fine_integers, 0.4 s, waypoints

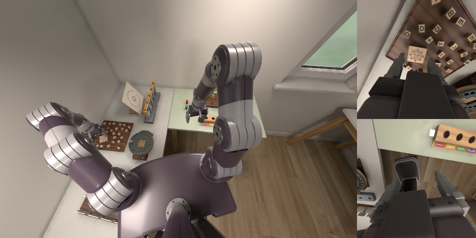R 357 -207 1008, 0 0 -100, 0 -100 0, 94. L 453 444 863, 1 0 -100, 13 -99 0, 62. Base. Camera 9 -14 1644, 50 -12 -86, -23 -97 0
35728,-20740,100844,31411,1,-34,9400,45318,44358,86286,-31317,-2105,-189,6200,0,0,0

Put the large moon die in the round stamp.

35737,-20724,100844,31419,1,-17,9400,45322,44297,82845,-31297,-2094,-46,6200,2,17,-6
